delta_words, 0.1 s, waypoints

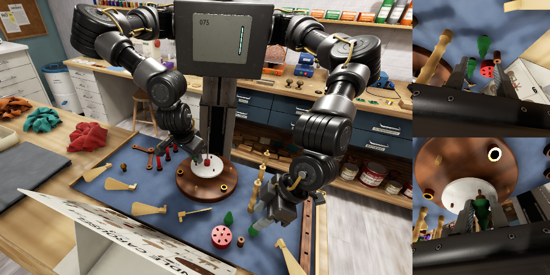R -23 475 535, 26 92 28, -74 0 67, 28. L 154 494 323, -36 93 8, -22 0 -97, 44. Camera 587, 2 59 81, 100 -3 0

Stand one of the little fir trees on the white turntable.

R left 1 down 6 near 1 close 10 L right 0 cw 1
